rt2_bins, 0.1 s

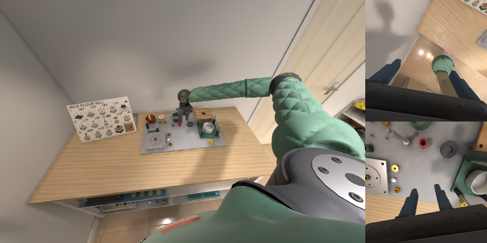R 715 -334 174, 0 0 -100, 5 -100 0, 38. L 590 557 632, 0 0 -100, 0 -100 0, 110. Base. Head -26 45. Camera 136 -34 811, 63 -31 -71, -44 -90 0

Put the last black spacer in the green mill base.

0 139 142 125 128 128 128 167 128 128 128 128 128 128 0 128 128 128 128 128
